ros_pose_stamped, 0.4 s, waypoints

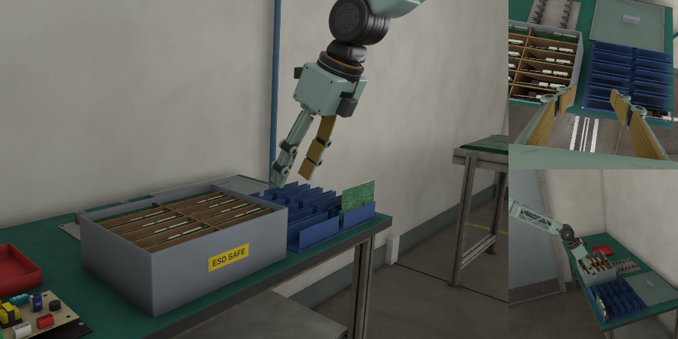R 1070 13 919, 39 2 -92, 4 -100 -1, 87. Base. Camera 464 761 1160, 68 -70 -24, -71 -70 2
pose: {position: {x: 1.0696, y: 0.0135, z: 0.9189}, orientation: {x: -0.980, y: -0.017, z: -0.199, w: 0.006}}
gripper: {position: 0.0866}
base: {forward: 0.0000, left: 0.0000, turn_left: 0.000}

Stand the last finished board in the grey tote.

pose: {position: {x: 1.0601, y: -0.1553, z: 0.9179}, orientation: {x: -0.983, y: -0.007, z: -0.184, w: 0.003}}
base: {forward: 0.0001, left: 0.0000, turn_left: 0.000}
